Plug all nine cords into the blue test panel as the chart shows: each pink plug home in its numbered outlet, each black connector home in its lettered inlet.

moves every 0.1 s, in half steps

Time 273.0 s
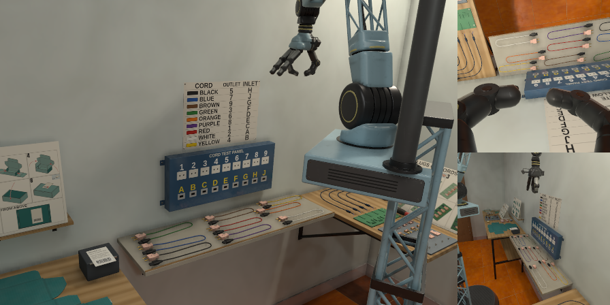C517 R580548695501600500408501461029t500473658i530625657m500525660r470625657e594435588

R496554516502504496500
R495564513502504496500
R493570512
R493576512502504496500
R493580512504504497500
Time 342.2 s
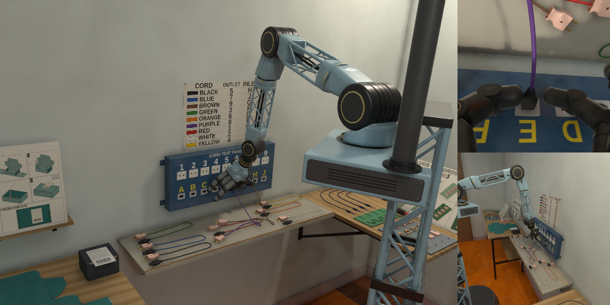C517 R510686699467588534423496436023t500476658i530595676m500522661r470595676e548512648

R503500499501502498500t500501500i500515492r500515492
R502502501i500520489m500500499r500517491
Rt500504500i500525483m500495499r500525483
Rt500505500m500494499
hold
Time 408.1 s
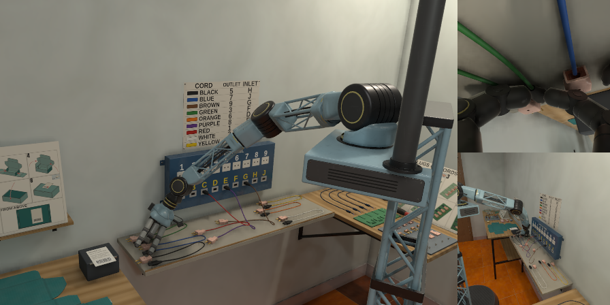C517 R422722637448583481511484402014t500485658i530626655m500522660r470625657e544586648

Rt500503500
Rt500503500
Rt500503500
Rt500503500
Rt500503500
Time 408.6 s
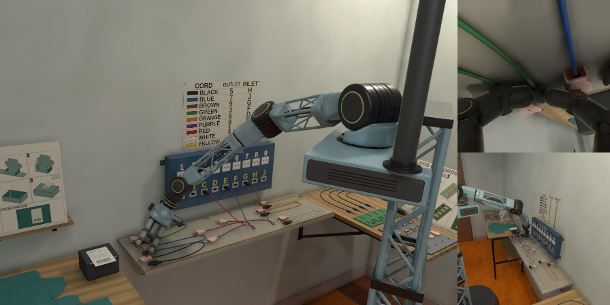C517 R422722637448583481511484402011t500488658i530626655m500522660r470625657e544586648

Rt500501498i500496504m500495498r500498502
Ri500494505m500494498r500495504
Rr500494505
Rr500494505
R500504500502502501500i500493506
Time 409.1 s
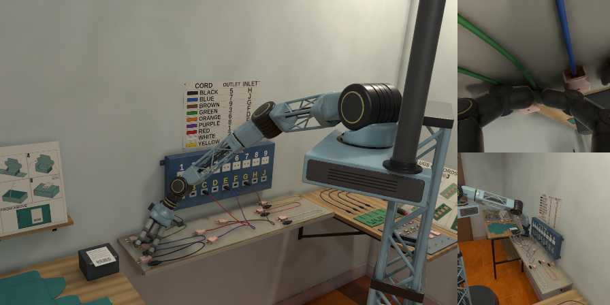C517 R422722637448583480511483402006t500489657i530625657m500518658r470619661e545587648

Rt500501500
Rr500498501
Rt500502500i500493506m500499500
R498504499i500493506m500498500
R498494499
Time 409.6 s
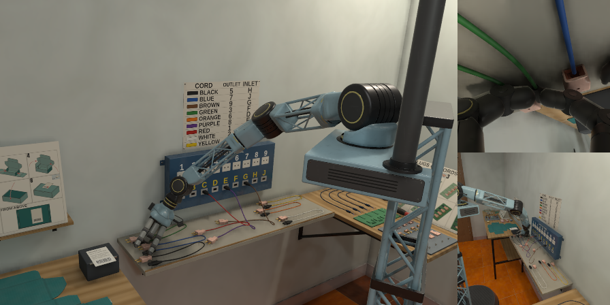C517 R422721637448583480511483402003t500490657i530623659m500516658r470616664e545587648

R500484500i500494505
R500478500t500502499m500498499r500500501
R500476500t500503499i500497502m500497499r500499501
R500486500i500497502m500497499r500498502
Rt500498502i500508493m500502503r500508493
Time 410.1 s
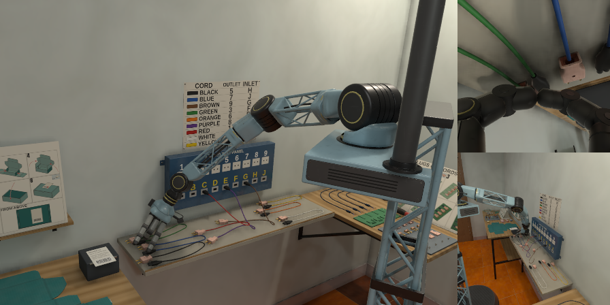C517 R422717637447583481511484402000t500492656i530615664m500513657r470615665e544580649

Rt500499502m500499503
Rm500498502
Rm500495500
Rm500495500
Rm500495500
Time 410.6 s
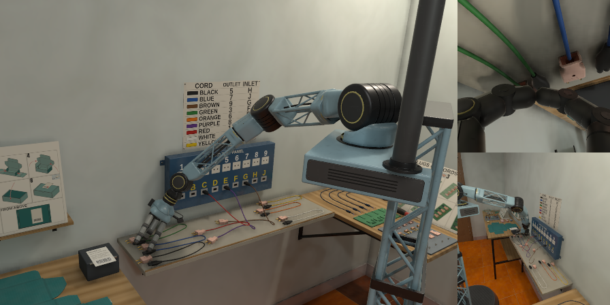C517 R422717637447583481511484402000t500491658i530624657m500511660r470624657e544580649

R500494500t500502498i500500501m500495497r500500501
R500470500t500502499i500495505m500497498r500496504
R502444496500498500500t500503499i500493506m500497498r500493506
R510428485502492496500r500493506
R518430476505484491500t500502499r500495504
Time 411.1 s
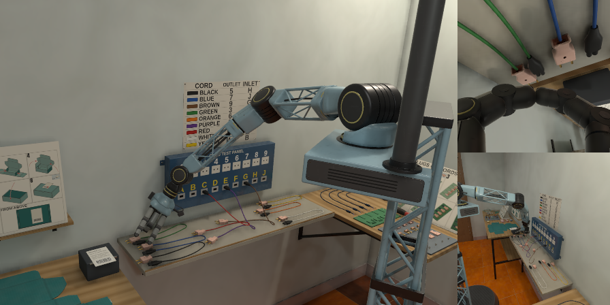C517 R423707635448583481513485402000t500491658i530618662m500510660r470619662e543569651

R516450475509474489500t500496500i500502499m500502499r500499500
R512472479510468485500t500488500i500505496m500509499r500505496
R508486486509466484500t500485500i500506495m500514500r500508494
R505488491509464484500t500485500i500505496
R504490493510464482500
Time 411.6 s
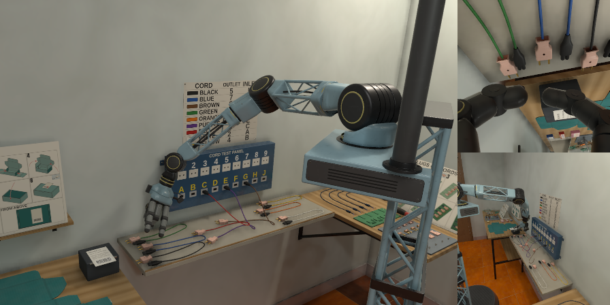C517 R426699631465590476538490408020t500479658i530623658m500522660r470624658e541562651

R499492497511466483500m500503500r500501499
R492502502510466485500r500502498
R488518509509470487500
R485544519506480489500
R483562523504490493500
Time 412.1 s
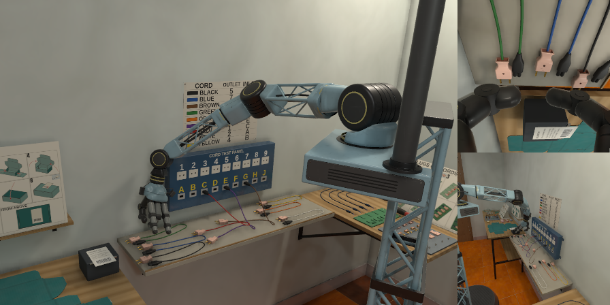C517 R425702633483596476562491422028t500473658i530624658m500525660r470623659e531568644

R485558519r500503497
R491538513
R496518507
hold
hold
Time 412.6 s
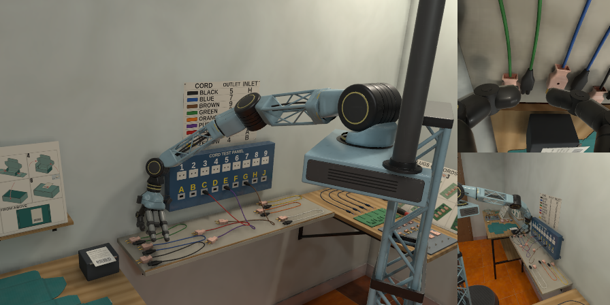C517 R423711636485596477562491422029t500473658i530624658m500525660r470622659e527578639

hold
R511516506502502496500t500502500m500498500r500502498
R519534511505502491500t500505500m500495500
R521542512507500492500t500505500
R514540508506500494500t500499500m500502500r500504496
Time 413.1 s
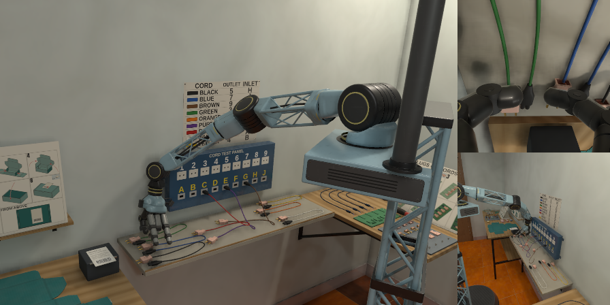C517 R426717638489597479562491422022t500476658i530624658m500521660r470622660e526580637

R507534504
R496526498500500500500e498532487
R488514493497500505500t500498500
R482506488495500509500
R478500486495500509500t500498501
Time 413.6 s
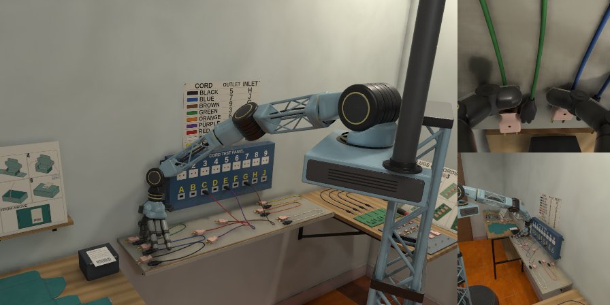C517 R425722637487597479562491422028t500474657i530624658m500525660r470622660e525587634

R478502486495500509500
R476500485494500511500
R480500487494500511500
R488502493
hold
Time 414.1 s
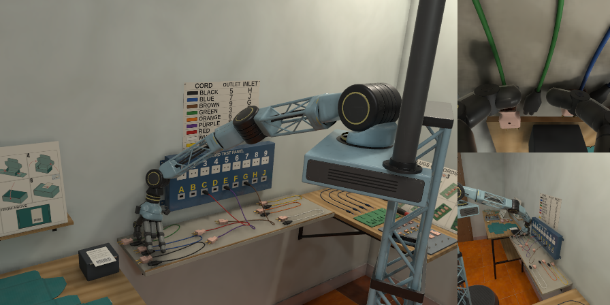C517 R419722634480595475562492422028t500473658i530624658m500525660r470622660e526590634

R498500499t500498501
hold
hold
hold
hold
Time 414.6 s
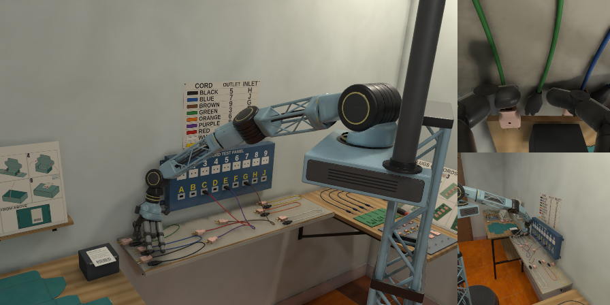C517 R419722634480595475562493422029t500472658i530624658m500525660r470622660e526590634

Rt500499500
R500500496497502501500
R500500488493506505500
R497500485491508509500
R493502484
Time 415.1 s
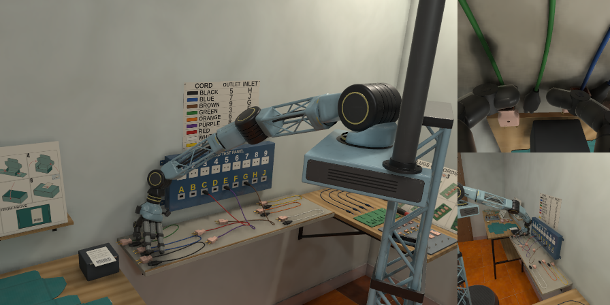C517 R419722632476593472560492420030t500472658i530624658m500525660r470622660e529590635

R490502490t500501500
R492502493
hold
hold
hold
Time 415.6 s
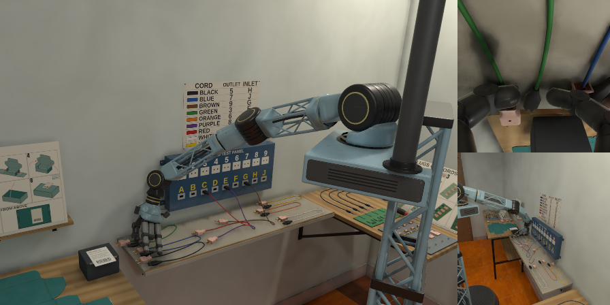C517 R417722630475592471559491420029t500472658i530624658m500525660r470622660e528591635

hold
hold
R499492497t500502500m500498500r500503497
R497486496499500502500t500501500m500499500
R495490493496496503500t500504499i500499500m500494498r500502499
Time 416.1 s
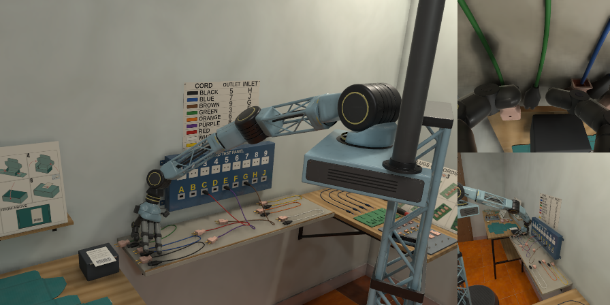C517 R417721630474592471559492420027t500473658i530624658m500524660r470621660e528590636

R492500489494494503500t500508497i500497503m500486494r500499501
R493508492t500502500i500502498m500498500r500503497
R496514498t500501500i500504497m500498500r500502498
Rt500499502i500504496m500506503r500502498
Rr500504496
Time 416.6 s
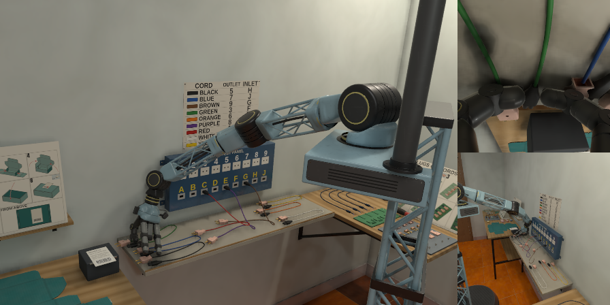C517 R416722629474591468562490422017t500477657i530624658m500518659r470621660e528593633

Rt500499501i500501499
Rt500499501i500504496
Ri500505495
Ri500505495
Ri500506494
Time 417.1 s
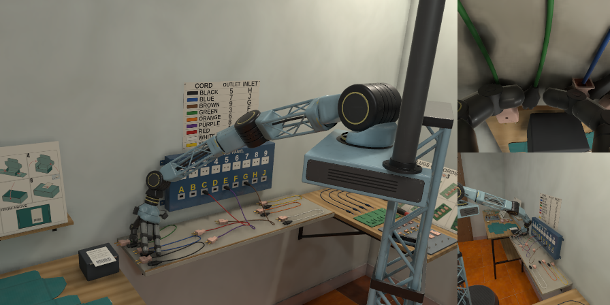C517 R416722629474591468562490422021t500477658i530623659m500521660r470621660e528593634

Rt500502500i500503497m500499500r500503497
Rt500505500i500501498m500496501
Rt500505500
Rt500505500m500495500
Rt500504500i500503497m500495500
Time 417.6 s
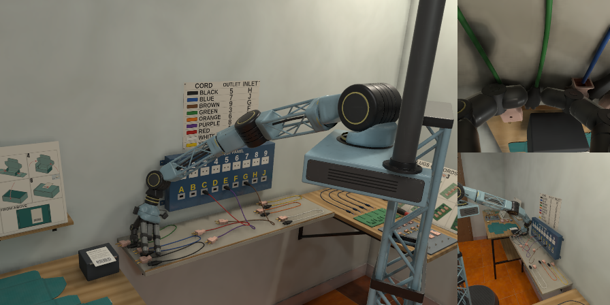C517 R416722629474591468562490422014t500481658i530621660m500518661r470620661e528593634

Rt500499499m500499499
Rt500504497i500502498m500490495r500502498
Rt500510494i500498501m500482490r500499501
Rt500514492i500494505m500476486r500495504
Ri500492506r500493505
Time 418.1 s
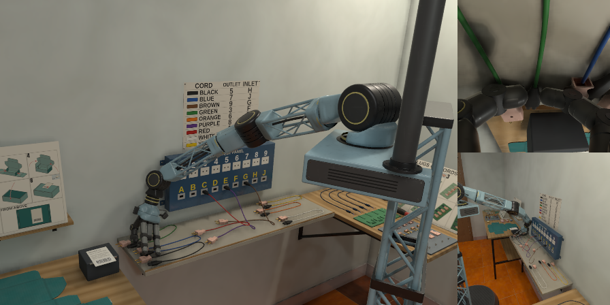C517 R416722628474591468562490422013t500480659i530619662m500517660r470618663e528593633

Rt500515491i500492506r500492506
Ri500492506r500492505
Ri500492506r500492505
hold
R498502499503500504500i500493505m500476486r500493504
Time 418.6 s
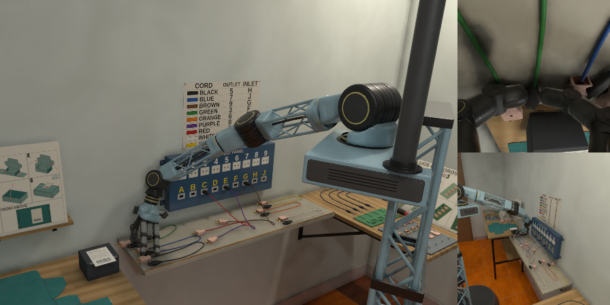C517 R416722628475591467561488422013t500480659i530615665m500516660r470606671e527593633

R498484499
R499466502r500494503
R499456502
R502458501t500516490i500501499m500476485r500496502
R500474500
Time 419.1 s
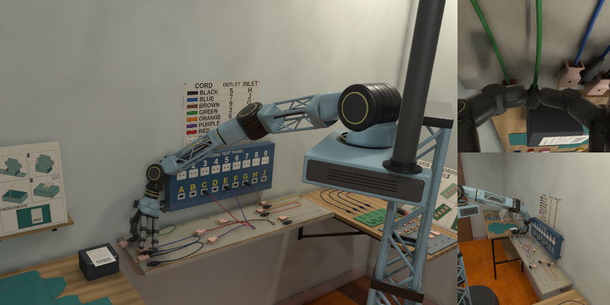C517 R416714628474591468561490422013t500480659i530605672m500516661r470599675e530585638

R500490500r500496501
hold
hold
hold
R512482491500504500500
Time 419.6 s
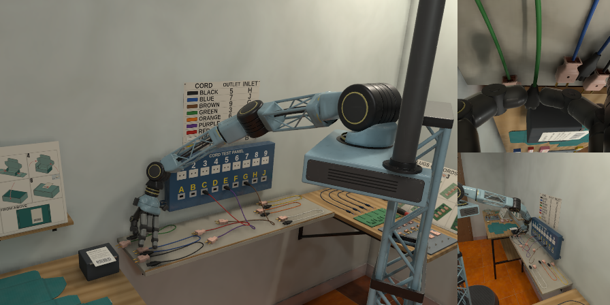C517 R416712628474591468562490422013t500480659i530603674m500516661r470595676e530584639

R526462482500510500500e532448538
R539438483501516503500
R546424482501518503500
R549420481499518502500
R549424477500518500500
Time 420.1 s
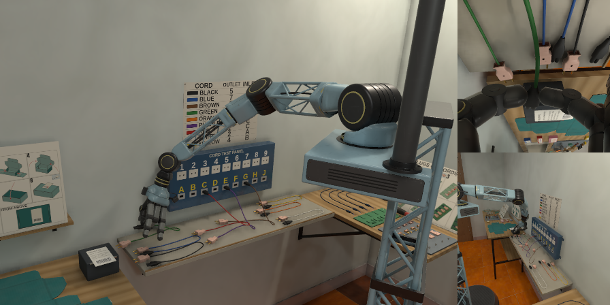C517 R426696624467591473550492414012t500480659i530603674m500516661r470595676e539561650

R549426477500518500500e521394516
R547428478498518499500
R551434482498518499500
R550440489500518500500
R554446493500518500500
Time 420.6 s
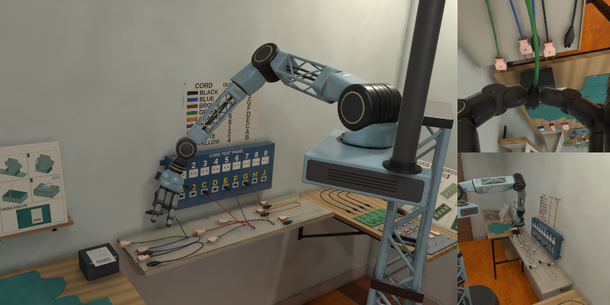C517 R439678619462590480533493406012t500480659i530603674m500516661r470595676e541528649

R562452500498520499500
R570458509498522499500
R577462513501526498500
R582462518501526498500
R583460519499528497500
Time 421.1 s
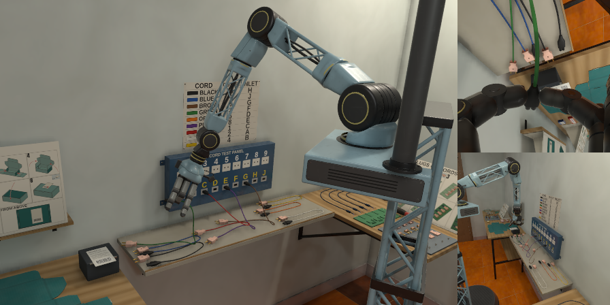C517 R458666622458590489511493401012t500480659i530603674m500516661r470595676e535497632

R588460523499528497500
R587460525500528500500
R585462520500528500500
R585462520501528498500
R586462522501528498500e525448475
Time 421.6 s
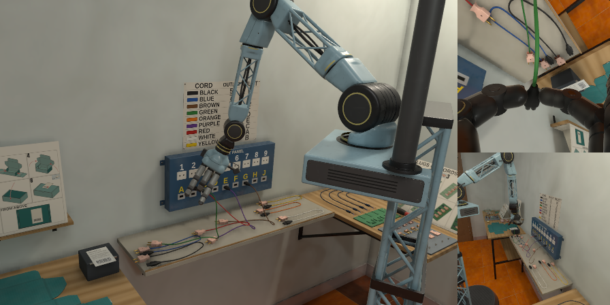C517 R482655628457590500484493402012t500480659i530603674m500516661r470595676e536479620

R586462522501526498500e533452482
R586462522499526497500
R584466526499526497500
R583472532500526500500
R581488543500522500500
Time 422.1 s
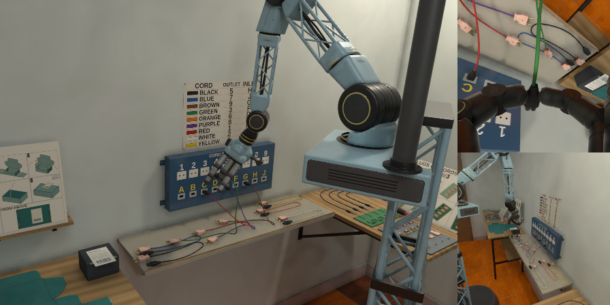C517 R505645635458590511460493409012t500480659i530603674m500516661r470595676e547468617

R577502554501516498500
R572516565501510498500
R565526568500506500500
R562530569500506500500
R562530569500506500500e553530557
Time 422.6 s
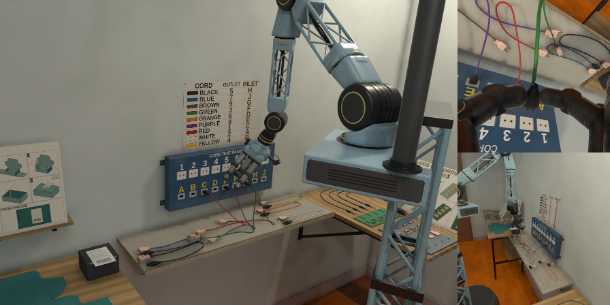C517 R524650652460590515451493413012t500480659i530603674m500516661r470595676e559472628

R560528570500506500500e559530555
R560530570500506500500e559532551
R556532572501508498500e554532546
R549536573501510498500e547538544
R530544574500514500500e522546542
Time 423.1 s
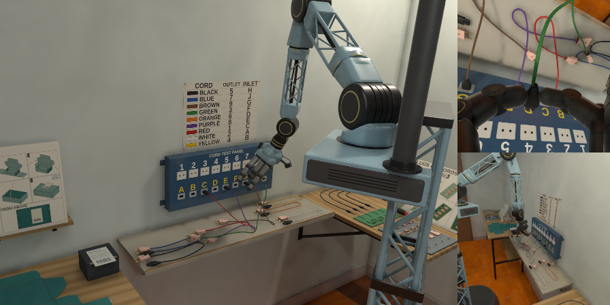C517 R539658671461591518445493417012t500480659i530603674m500516661r470595676e574481642

R508552576500520500500
R484556571501524498500
R468558567501528498500
R460556560503526499500
R459552557503522499500
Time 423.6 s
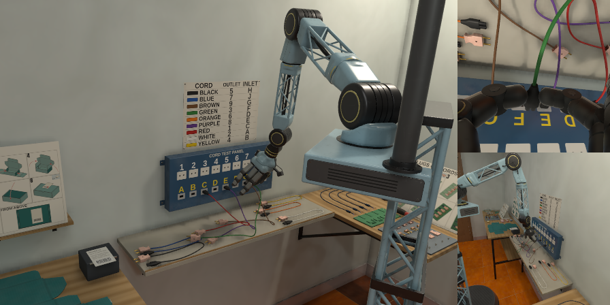C517 R537672689466591524430493429012t500480659i530602674m500516661r470595676e568497650

R462544552503514499500
R465538547500508500500
R472532539
R477526533
R485514519
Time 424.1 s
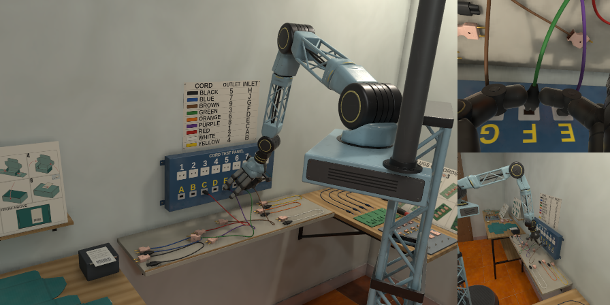C517 R528684703468591527424493436012t500480659i530602674m500516661r470595676e564509654

R493504505
hold
hold
hold
R494500506500498496500
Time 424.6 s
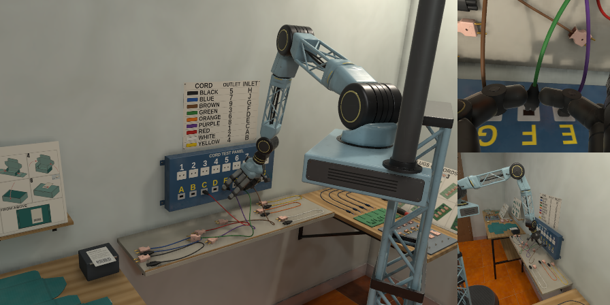C517 R527685703468591528424493436012t500480659i530602674m500516661r470595676e564510655

R491498513499498490500
R487498516498498487500
R490498515497498489500
R493498512
R497498510499500497500
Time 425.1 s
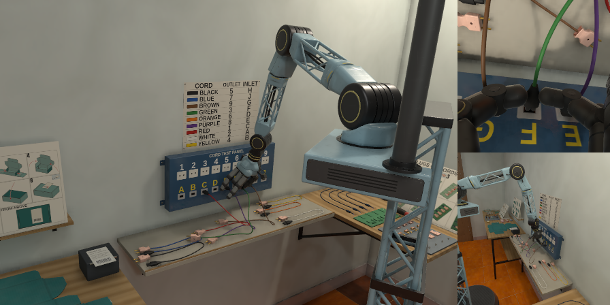C517 R525685707475594526425498434012t500480659i530602674m500516661r470595676e563511655

R494498506
R494498506
R497500505
R497500505
hold
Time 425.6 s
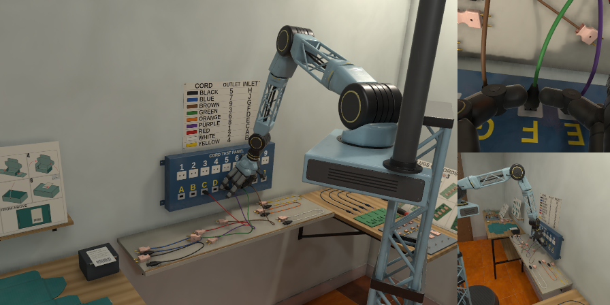C517 R524685708476594525425499434012t500480659i530602674m500516661r470595676e564511655

R496498503
hold
hold
hold
R494500506
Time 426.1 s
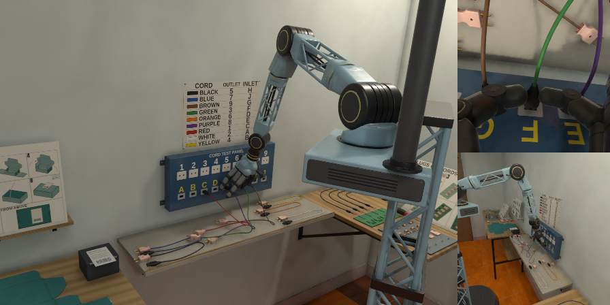C517 R524684708476594525425499434012t500480659i530602674m500516661r470595676e564511655

R492500510
R491500511
R491500511
R491500513
R489500517
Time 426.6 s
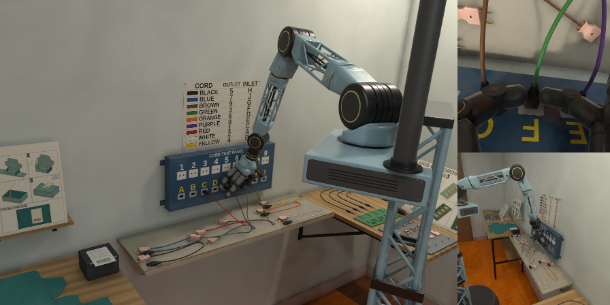C517 R523685710476594525425499434013t500480659i530602674m500516661r470595676e565512656

R488502518
R489502517
R490502515
hold
R492502510
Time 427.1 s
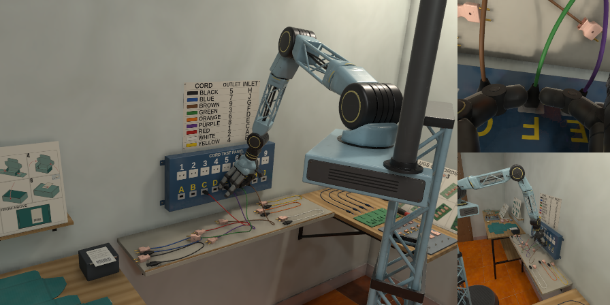C517 R522685710476594525425499434013t500481659i530602674m500517661r470595675e566513656

R497500505
R498500504
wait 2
R498500504t500508496i500503498m500487494
R499500502t500499500i500501500m500499500
Rm500501500
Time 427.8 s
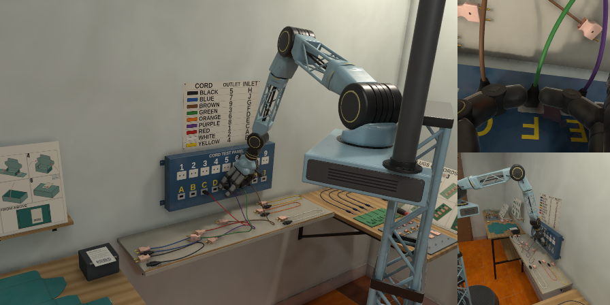C517 R522684710476594525425499434013t500480659i530602674m500516661r470595676e565512656

Rt500499500
Rt500498500m500502500
R501498498m500502500r500502499
R506478494t500494500i500505497m500505500r500507497
R511458483t500492499i500513491m500508499r500519490
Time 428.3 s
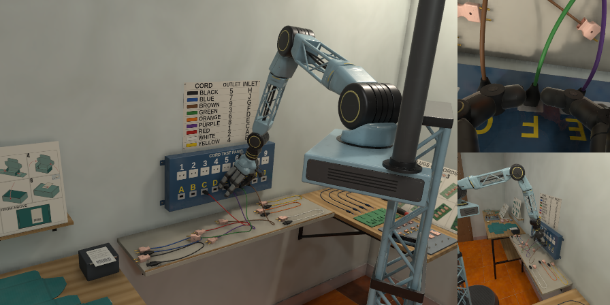C517 R522684710476594525425499434016t500479659i530603673m500518661r470596675e565511655

R528448463t500494499i500512492m500506499r500518490
R541452443498498499500i500510493r500516489
R548464446499488502500t500499500i500509493r500513490
R547478460500482504500r500510492
R534492480499486502500i500505495
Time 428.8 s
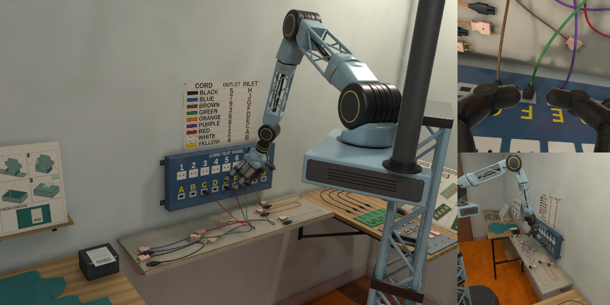C517 R533672698473593524430498429029t500472658i530619662m500525660r470621660e570497651

Ri500505495r500503497e514498503
Re490502497
Ri500505496e481500494
Re477500492
Rr500501500e474500490
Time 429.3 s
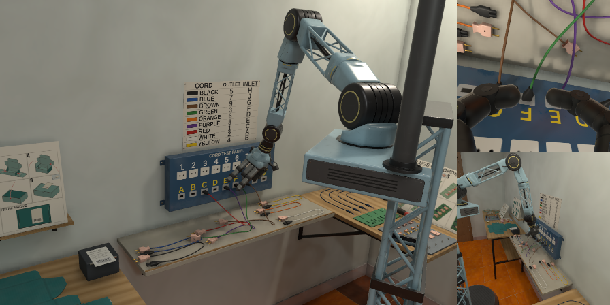C517 R534671698472593523431497427029t500472658i530621660m500525660r470624657e568496650

Ri500504496e467502489
R498500499e464502487
Re462502486
Ri500504496e460504485
Re457504483
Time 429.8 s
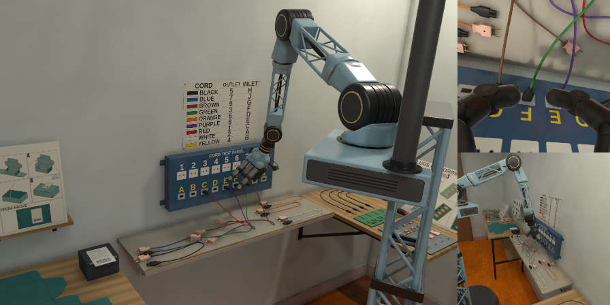C517 R534671698472593523431497427029t500472658i530621660m500525660r470625657e559496646

Re453506481
Re452508480
R500500500e450510479
Re450512479
R504502500501494503500t500503500i500503497m500497500e464514487
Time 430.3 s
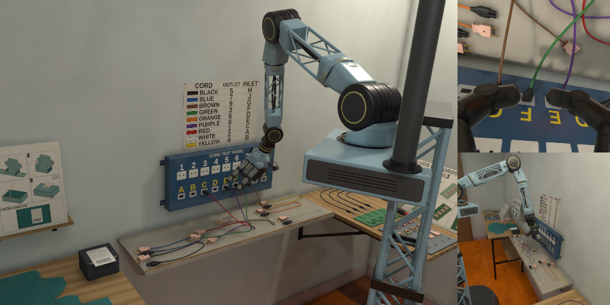C517 R534671698472593523432497427029t500472658i530621660m500525660r470625657e547498641

R515504506500480504500t500505500m500495500e499516506
R526508515502468505500t500505500e528518524
R531508519501464507500t500504500m500495500e537520532
R529506518501464507500t500503500m500495500
R525508516500464509500t500503500m500495500
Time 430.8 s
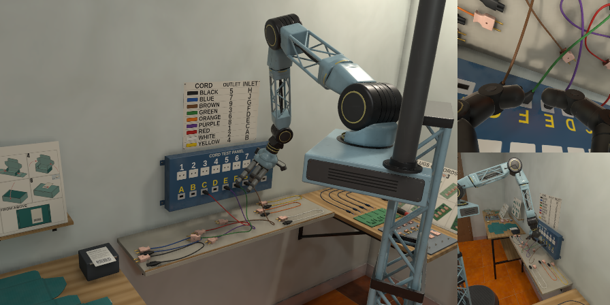C517 R540673701462592514454495412018t500477658i530620661m500518660r470625657e552503646

R526508519500462509500t500504500m500495500
R528508520498462508500t500504499m500495500
R526508519498464508500t500504499
R526508519499464506500t500504499
R524508518496464507500t500504500
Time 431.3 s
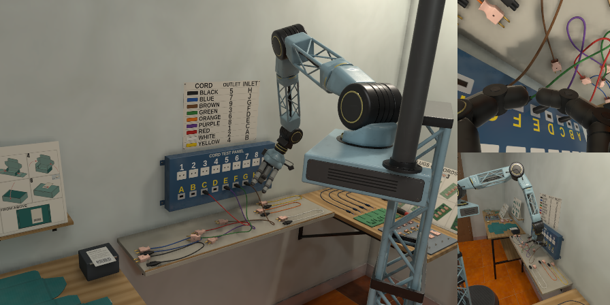C517 R546675705454589498488491401007t500482658i530620661m500512660r470625657e559512653

R526508519496464507500t500501499m500497498
R526508519496464507500t500499500m500500501
R526508519496464507500t500500499m500499500
R524508518497464505500t500503499i500502498m500495498r500498502
R524508518495464504500t500502500i500504496m500501500r500500499
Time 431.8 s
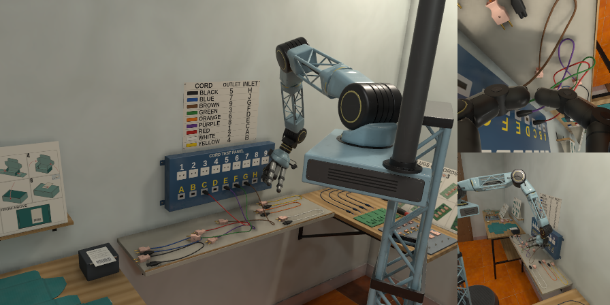C517 R553677710453586478523488403003t500484657i530620661m500510660r470625657e565525659

R524508518494464506500i500505496
R523508520494466506500t500501501i500505496
R523510520494466503500r500505496
R524510518494464503500i500503497r500505496
R523520517495464504500
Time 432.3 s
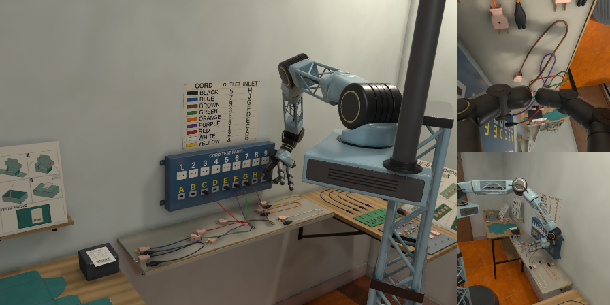C517 R560680714461582458554484418003t500486658i530624658m500512660r470622659e570541663

R520540518495468504500
R514562512496476503500
R509578505
R503586499500498500500
R500588500
